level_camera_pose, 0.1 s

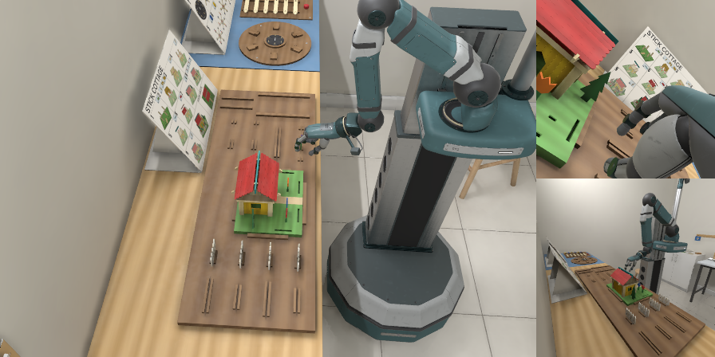R 132 1158 1101, -33 94 8, -92 -34 18, 13, tips 15 29 124, 21 75 125, 5 41 64. Base. Camera 1258, 1 76 65, 100 -1 0
R533790525467594508408466518013t500500500i500500500m500500500 B500500500

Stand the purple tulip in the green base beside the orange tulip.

R533790525467594508408466518014t500501500 B452500503
